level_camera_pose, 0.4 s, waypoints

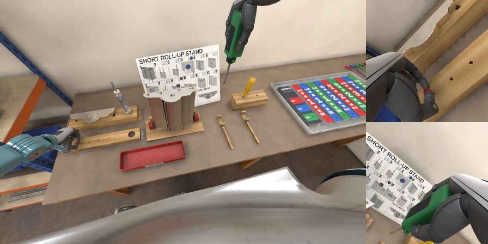R 148 194 399, 0 100 0, -20 0 98, 36, tips 15 20 124, 24 70 125, 6 71 125. L -499 593 269, 0 100 1, 20 1 -98, 1, tips 17 -35 107, 18 -57 108, 6 -45 62. Base. Camera 622, 0 84 55, 100 0 0
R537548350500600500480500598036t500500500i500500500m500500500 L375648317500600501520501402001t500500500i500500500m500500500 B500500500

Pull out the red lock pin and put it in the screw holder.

R537548350500600500480500598021t503531491i498483495m499484493 L375651317500600501520501402000t501493497i501507496
